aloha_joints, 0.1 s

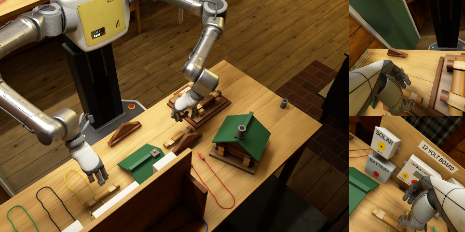R joints 94 83 -113 92 -97 31 -141, 655 -415 156, 0 0 -100, 100 -2 0, 37, tips 14 24 134, 26 77 136, 7 77 135, -11 43 71. L joints 81 36 -78 85 112 -70 -68, 630 36 96, 11 14 -98, 59 79 18, 36, tips 14 -25 134, 25 -76 136, 7 -77 135, -11 -44 71. Torso joints 731. Base. Camera 1281 -606 1194, -48 42 -77, 66 75 0
[1.410, 0.626, -1.368, 1.487, 1.962, -1.229, -1.186, 0.34, 0.014, -0.025, 0.134, 0.025, -0.076, 0.136, 0.007, -0.077, 0.135, -0.011, -0.044, 0.071, 1.645, 1.443, -1.965, 1.611, -1.686, 0.547, -2.467, 0.36, 0.014, 0.024, 0.134, 0.026, 0.077, 0.136, 0.007, 0.077, 0.135, -0.011, 0.043, 0.071, 0.731, 0.000, 0.000, 0.000]

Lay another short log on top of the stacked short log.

[1.421, 0.562, -1.357, 1.421, 1.963, -1.318, -1.331, 0.34, 0.014, -0.024, 0.135, 0.025, -0.076, 0.136, 0.007, -0.076, 0.135, -0.011, -0.044, 0.071, 1.645, 1.444, -1.965, 1.611, -1.685, 0.547, -2.468, 0.36, 0.014, 0.023, 0.134, 0.026, 0.077, 0.136, 0.007, 0.077, 0.135, -0.011, 0.044, 0.070, 0.731, 0.000, 0.000, 0.000]
